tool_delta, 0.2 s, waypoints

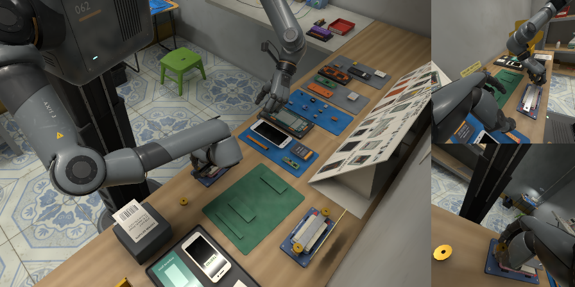R -34 763 562, -2 100 2, -52 -3 85, 17, tips 18 31 122, 25 65 124, 6 65 124, -13 42 57. L 161 632 719, -47 88 -4, -8 0 100, 38, tips 17 -9 124, 27 -83 125, 6 -44 75, -13 -40 67. Base. Camera 819, 1 75 66, 100 -2 0

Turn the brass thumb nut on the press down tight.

R499501500499497555485t503527489i499486495m500485493r500501499 L499501500t500500500i500500500m500500500r500500500 B500500500
